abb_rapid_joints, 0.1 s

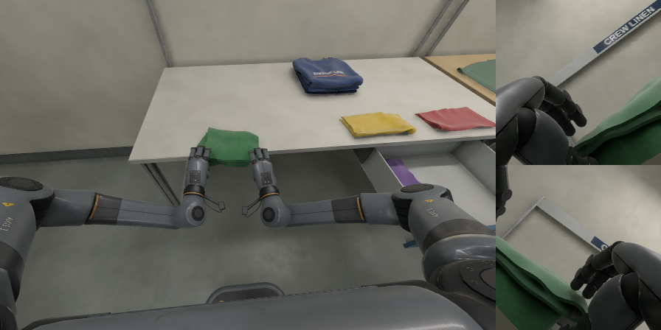R joints 41 45 -94 92 -64 -78 133, 563 -67 823, 88 10 -46, 46 5 89, 43, tips 17 17 124, 26 76 125, 6 77 124, -15 77 121. L joints 58 50 -112 96 -53 -85 141, 578 106 838, 88 -8 -47, -47 5 -88, 38, tips 17 -20 124, 26 -74 124, 6 -73 125, -15 -74 121. Torso joints 617. Base. Head -5 52. Camera 125 -6 1364, 61 -5 -79, -9 -100 0
T_ROB_R: MoveAbsJ [41.3,45.1,-93.8,92.0,-64.3,-77.6,133.0], vmax, fine, tool0;
T_ROB_R: g_MoveTo 43.0;
T_ROB_R: Set_thumb [16.6,17.2,123.6];
T_ROB_R: Set_index [26.2,76.5,124.7];
T_ROB_R: Set_middle [5.6,77.0,124.5];
T_ROB_R: Set_ring [-15.3,77.1,120.9];
T_ROB_L: MoveAbsJ [57.5,50.0,-111.8,96.0,-52.6,-85.0,141.2], vmax, fine, tool0;
T_ROB_L: g_MoveTo 37.6;
T_ROB_L: Set_thumb [17.0,-19.5,123.8];
T_ROB_L: Set_index [26.0,-73.9,124.4];
T_ROB_L: Set_middle [5.6,-73.3,124.9];
T_ROB_L: Set_ring [-15.0,-73.6,120.9];
Set_torso [616.8];
Set_base [0.0,0.0,0.0];
Set_head [-4.9,52.1];

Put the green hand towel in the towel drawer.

T_ROB_R: MoveAbsJ [41.8,44.8,-93.6,91.2,-63.9,-76.9,133.4], vmax, fine, tool0;
T_ROB_R: g_MoveTo 42.9;
T_ROB_R: Set_thumb [16.7,16.9,123.6];
T_ROB_R: Set_index [26.0,76.6,124.7];
T_ROB_R: Set_middle [5.6,77.0,124.4];
T_ROB_R: Set_ring [-15.0,77.3,120.9];
T_ROB_L: MoveAbsJ [57.7,49.7,-111.6,95.1,-52.4,-84.2,141.6], vmax, fine, tool0;
T_ROB_L: g_MoveTo 38.1;
T_ROB_L: Set_thumb [16.8,-18.9,123.6];
T_ROB_L: Set_index [25.9,-74.0,124.4];
T_ROB_L: Set_middle [5.6,-73.4,124.4];
